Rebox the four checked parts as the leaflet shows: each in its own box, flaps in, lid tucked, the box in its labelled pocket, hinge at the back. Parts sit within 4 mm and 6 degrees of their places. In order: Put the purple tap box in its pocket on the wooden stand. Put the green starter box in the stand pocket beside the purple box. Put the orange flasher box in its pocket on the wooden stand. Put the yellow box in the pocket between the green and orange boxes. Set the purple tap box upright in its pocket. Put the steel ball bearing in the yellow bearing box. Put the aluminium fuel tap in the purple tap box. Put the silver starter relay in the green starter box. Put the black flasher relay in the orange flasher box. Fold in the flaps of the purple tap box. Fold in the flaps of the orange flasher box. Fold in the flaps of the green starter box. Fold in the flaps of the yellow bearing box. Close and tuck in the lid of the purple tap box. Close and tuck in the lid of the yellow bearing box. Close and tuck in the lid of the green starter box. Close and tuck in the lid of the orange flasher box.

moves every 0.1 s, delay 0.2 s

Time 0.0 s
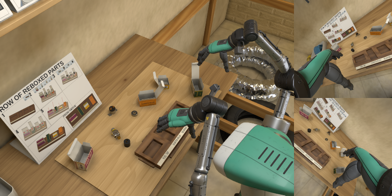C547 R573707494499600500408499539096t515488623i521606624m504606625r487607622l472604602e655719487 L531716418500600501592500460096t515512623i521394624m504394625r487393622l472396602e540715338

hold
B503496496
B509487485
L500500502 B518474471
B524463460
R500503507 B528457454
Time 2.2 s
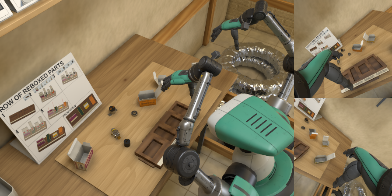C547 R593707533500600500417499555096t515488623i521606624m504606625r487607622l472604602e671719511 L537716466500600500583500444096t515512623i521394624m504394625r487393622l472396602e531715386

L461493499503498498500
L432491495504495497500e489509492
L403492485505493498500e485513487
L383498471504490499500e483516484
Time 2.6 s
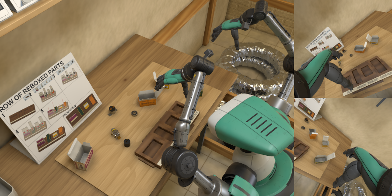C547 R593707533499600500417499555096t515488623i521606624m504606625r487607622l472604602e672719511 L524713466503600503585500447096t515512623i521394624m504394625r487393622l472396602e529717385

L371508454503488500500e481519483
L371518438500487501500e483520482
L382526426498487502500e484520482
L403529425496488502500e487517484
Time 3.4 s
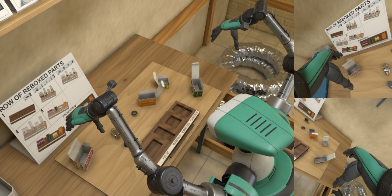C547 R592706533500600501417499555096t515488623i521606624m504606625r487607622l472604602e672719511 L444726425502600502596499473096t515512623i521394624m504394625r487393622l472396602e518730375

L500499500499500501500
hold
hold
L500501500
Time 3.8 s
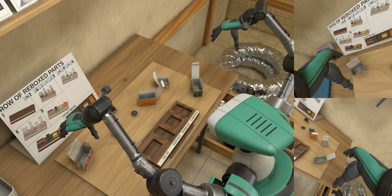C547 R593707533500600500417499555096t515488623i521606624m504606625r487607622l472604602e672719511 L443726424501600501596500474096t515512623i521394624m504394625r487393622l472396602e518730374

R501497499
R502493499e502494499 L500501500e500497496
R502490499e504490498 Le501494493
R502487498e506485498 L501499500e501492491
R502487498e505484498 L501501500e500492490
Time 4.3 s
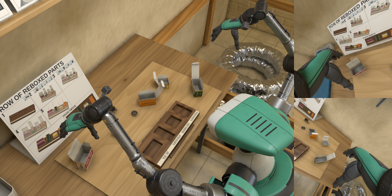C547 R593705533500600500417499555096t515488623i521606624m504606625r487607622l472604602e672717511 L443727424501600501596499474096t515512623i521394624m504394625r487393622l472396602e518729373

R501484499500500501500e506481497 Le501490489
R500483500e506478497 L499502500e502489489
R501480500e506475497 Le502487489
R501478500501500500500e506472496 Le503485488
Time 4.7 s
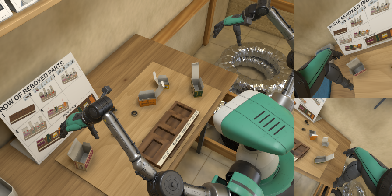C547 R593699533499600500417499555096t515488623i521606624m504606625r487607622l472604602e674709509 L443727424501600501596500474096t515512623i521394624m504394625r487393622l472396602e518725369

R501477499e506472496 Le504484488
R500477499e505471496 Le504484489
R499477500e505471496 Le504484490
R500477501e505471496 L500501500e504483491
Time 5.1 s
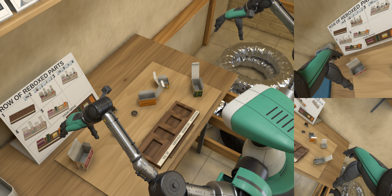C547 R594690532499600501417498555096t515488623i521606624m504606625r487607622l472604602e676698508 L443727424501600501596500474096t515512623i521394624m504394625r487393622l472396602e520719364

R500477501e504471496 Le505483492
R500478500e504472496 L501500499e505483493
R499478500e504472496 Le505484494
R499480500e504473497 Le505483494
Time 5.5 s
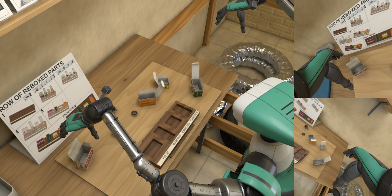C547 R594681533499600501417498555096t515488623i521606624m504606625r487607622l472604602e678686506 L443727424501600501596499474096t515512623i521394624m504394625r487393622l472396602e521712361

R499481501e504474497 L500499500e505483495
R500483501e504477498 Le504484496
R500485501500500500500e502480498 L500499500e504487497
R499487500e501484499 L500499500e503489498
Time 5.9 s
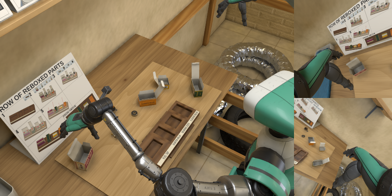C547 R593673533499600501417499555096t515488623i521606624m504606625r487607622l472604602e679676505 L443727424501600501596500474096t515512623i521394624m504394625r487393622l472396602e523705359

R499490500e500487499 Le502492498
R499492501500500500500e500490500 L500498500
R500495501e500494500
hold
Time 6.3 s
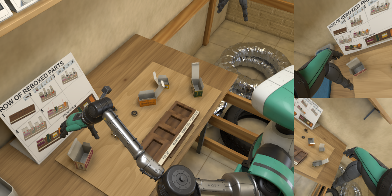C547 R593668533499600501417499555096t515488623i521606624m504606625r487607622l472604602e680670504 L443727424501600501596499474096t515512623i521394624m504394625r487393622l472396602e524702358

R500499500
hold
hold
hold
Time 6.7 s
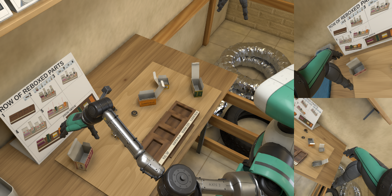C547 R593668533499600501417499555096t515488623i521606624m504606625r487607622l472604602e680670504 L443727424501600501596500474096t515512623i521394624m504394625r487393622l472396602e524701358

hold
R501499500
R503500501499501500500
R507500504499502500500
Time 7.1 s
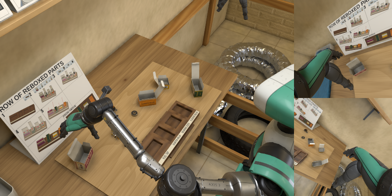C547 R593667533499600501417499555096t515488623i521606624m504606625r487607622l472604602e680670504 L443726424501600501596500474096t515512623i521394624m504394625r487393622l472396602e524701358

R512501508498504501500
R518502511497505502500
R523505514496507502500e516509501
R527507516496508503500e519511500
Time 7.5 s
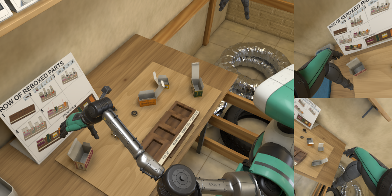C547 R597668536498600498419499559096t515488623i521606624m504606625r487607622l472604602e682672505 L443727424501600501596500474096t515512623i521394624m504394625r487393622l472396602e524701358

R530510518495509503500e521514501
R532513519493509503500e521519503
R533517519492509503500e521522504
R532522518491509504500e521526505
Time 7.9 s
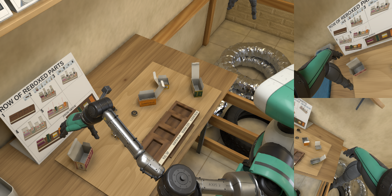C547 R608672543493599491427501568096t515488623i521606624m504606625r487607622l472604602e690677506 L443726424501600501596500474096t515512623i521394624m504394625r487393622l472396602e524701358

R530527517490509504500e520529507
R526531515488508503500e517532509
R520535511487507503500e513534510
R512538508487505503500e508536512
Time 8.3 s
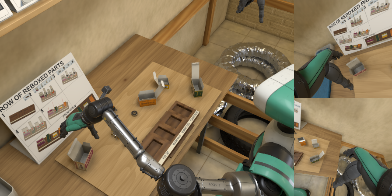C547 R620682549485597479436507576096t515488623i521606624m504606625r487607622l472604602e698689509 L443726424501600501596500474096t515512623i521394624m504394625r487393622l472396602e524701358

R503539503487502502500e503537513
R494538499488500501500e497537515
R484537493488498500500e490535517
R476535488489498499500e485533518
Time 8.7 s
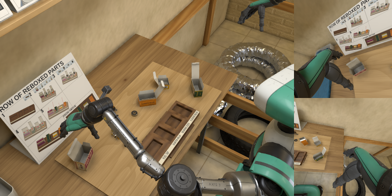C547 R622698551480590462438518577096t515488623i521606624m504606625r487607622l472604602e700705514 L443726424501600501596500474096t515512623i521394624m504394625r487393622l472396602e524701358

R469535486489500497500e480527518
R463533485489503495500e474524518
R458531483490505493500
R456526478493506492500e465517518
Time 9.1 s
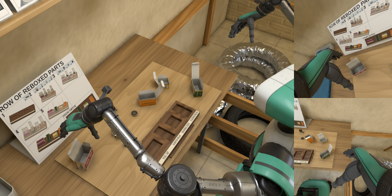C547 R610711545483584449440532573096t515488623i521606624m504606625r487607622l472604602e692716521 L443726424501600501596500474096t515512623i521394624m504394625r487393622l472396602e524701358

R455522474496505491500e468505514
R457516471499505491500e471492511
R459514469502505491500e468489510
R462511469505505491500e468487508
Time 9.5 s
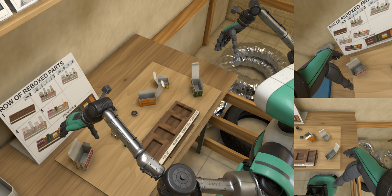C547 R593721536488582443449544574096t515488623i521606624m504606625r487607622l472604602e679719527 L443726424501600501596500474096t515512623i521394624m504394625r487393622l472396602e524701358

R465508470508505491500e468483506
R470507472510506492500e470479503
R476505475512506493500e472477501
R480504478513507493500
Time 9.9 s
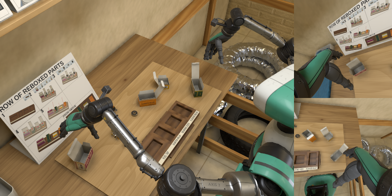C547 R579725524495588452461543582096t515488623i521606624m504606625r487607622l472604602e666713530 L443726424501600501596500474096t515512623i521394624m504394625r487393622l472396602e524701358

R484503483514508494500
R486502487514508496500
R490500491515507497500e491464491 Le500500501
R494500494514507497500e496457488
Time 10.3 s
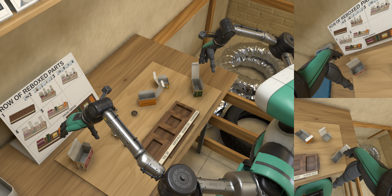C547 R572727518499595469473529592096t515488623i521606624m504606625r487607622l472604602e655707530 L443727424501600501596500474096t515512623i521394624m504394625r487393622l472396602e525701358

R497497498514508498500e496463488
R498496499513507499500e493476491
R499497500511506500500e494482492
R500497501510505500500
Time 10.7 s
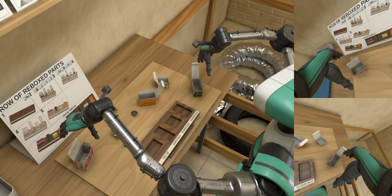C547 R569726517500599487483512598096t515488623i521606624m504606625r487607622l472604602e653694526 L443726423501600501596500474096t515512623i521394624m504394625r487393622l472396602e525701358

R500498502508504500500e497488494
R500498502506503500500
R501498501503502500500
R501499500502501500500
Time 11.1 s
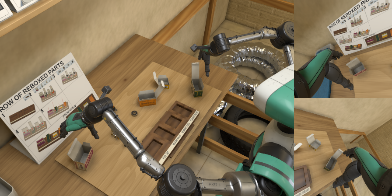C547 R569725518499600499489501599096t515488623i521606624m504606625r487607622l472604602e652688523 L443726424501600501596500474096t515512623i521394624m504394625r487393622l472396602e524701358

hold
hold
R500500500
hold
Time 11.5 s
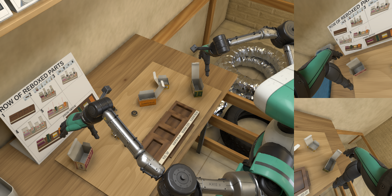C547 R569725518499600501490499600096t515488623i521606624m504606625r487607622l472604602e651688523 L443726424501600501596500474096t515512623i521394624m504394625r487393622l472396602e524701358

hold
Rr500498500
Ri501500500m501500500r500475500l501490505
Ri502500500m502500500r501445484l504460505
Ri502500500r502442458l507438483
Rr502464447l506450456
Rr501489464l503478457
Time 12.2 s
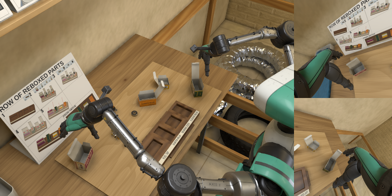C547 R569725518499600501490499600096t515488623i523605624m506606625r488551603l476560605e651688523 L443726424501600501596500474096t515512623i521394624m504394625r487393622l472396602e524701358

Rr501499486l500499478
Rr500501497l500500494
Rr500500498l501500498
Rr500500499l501500498 Lr500502501
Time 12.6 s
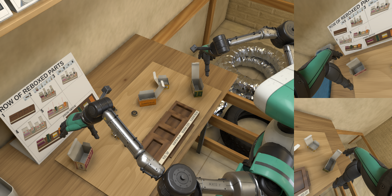C547 R569725518499600501490499600096t515488623i523606624m506606625r490541567l479538563e651688523 L443726424501600501596500474096t515512623i521394624m504394625r487393622l472396602e524701358

Rl501500498 Li501500500m501500500r500525500l501510505
Rl500500498 Li502500500m502500500r501555484l504540505
Li502500500r502558458l507562483
Lr502536447l506550456
Ll503522457
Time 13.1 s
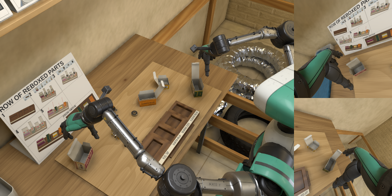C547 R569725518499600501490499600096t515488623i523606624m506606625r490540566l479538560e651688523 L443726424501600501596500474096t515512623i523395624m506394625r488449603l476440605e524701358

Ll500501475
Lr500500496l500500494
Lt500497501i500506501m500503500l500500497
L501499500t500491501i500512501m500509500
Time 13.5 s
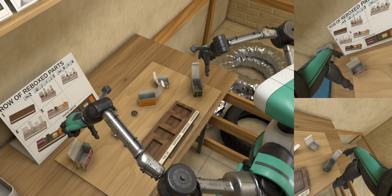C547 R569725518499600501490499600096t515488623i523606624m506606625r490540566l479538560e651688523 L443726424501600501596500474096t515512623i523394624m506394625r490460567l478461562e524701358

L501496500t500488501i501514501m500512500
L501484501t500488500i501512500m500512500
L501477502t500489500i500511500m500512500
Lt500488500i500511500m500512500
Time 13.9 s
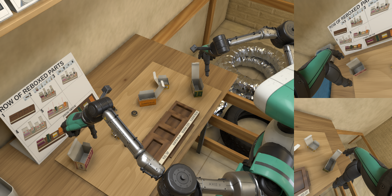C547 R569725518499600501490499600096t515488623i523606624m506606625r490540566l479538560e651688523 L443724424501600501596500474077t515500624i524410626m506406625r490460566l478461560e525700359

L501502502t500486500i500511500m500512500
L500524501t500488500i500512500m500512500
L500542500t500490500i500512500m500512500
L500556499500499500500t500491500i500511500m500512500
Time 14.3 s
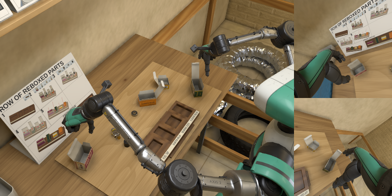C547 R570725518499600501490499600096t515488623i523606624m506606625r490540566l479538560e651688523 L444723425501600501596500474046t515484624i524425626m506422625r490460566l478461560e525700360

L500561500t500491500i500506500m501507500
L500561500t500492500i500503500m501505500
L501553500t500496500m500504500e498518492
L501538500t500499500i500502500m500501500e500510494
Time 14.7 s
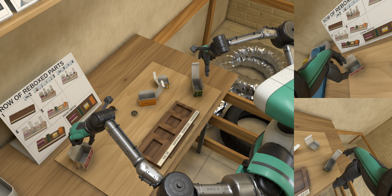C547 R569725518499600501490499600096t515488623i523606624m506606625r490540566l479538560e651688523 L443747425501600501597500474025t515474625i524435626m507433625r490460566l478461560e523709354

L501523500t500495499i499504499m500503499r500500499l501499498
L500510500t500499500i500500499m500501500r501500500l501500499
Li500499500
Lr500500501
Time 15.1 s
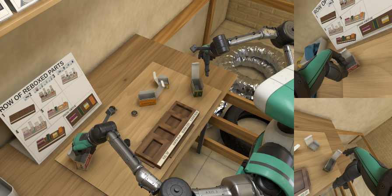C547 R569725518499600501490499600096t515488623i523606624m506606625r490540566l479538560e651688523 L444758425501600501597499474018t515470624i523438625m507436625r490460566l479461559e523712352

hold
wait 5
L500509500
L499518501500500501500
L499522500
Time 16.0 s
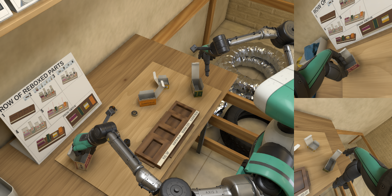C547 R569725518499600501490499600096t515488623i523606624m506606625r490540566l479538560e651688523 L443758425501600501597500474020t515471625i524436625m506436625r490460566l479461559e523713353

L500518500
L500510500
L501504500
hold
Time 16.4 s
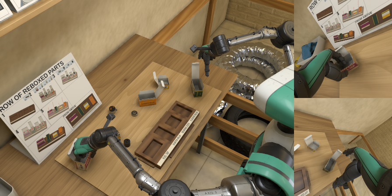C547 R569725518499600501490499600096t515488623i523606624m506606625r490540566l479538560e651688523 L443766425500600501597500474020t515471625i524436625m506436625r490460566l479461559e523716352

Lt500497500i500503500m500503500
Lt500494500i500505500m500505500
Li500505500m500505500
Lt500495500i500506500m500505500
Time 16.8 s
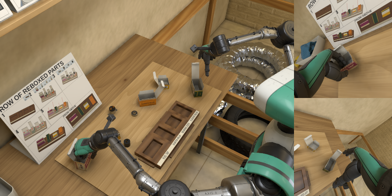C547 R569725518499600501490499600096t515488623i523606624m506606625r490540566l479538560e651688523 L443766425500600501597500474017t515469625i524437626m506438625r490460566l479461559e523716352

Lt500495500i500506500m500505500
Lt500495500i500506500m500506500
Lt500495500i500506500m500506500
Lt500495500
